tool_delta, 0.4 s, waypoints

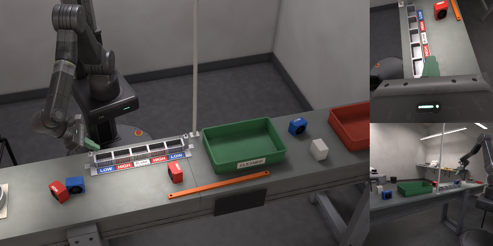R -344 1194 1106, 68 73 10, 15 0 -99, 0. Base. Camera 2097, 0 69 72, 100 1 0

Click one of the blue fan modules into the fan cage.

R445538490502501501540
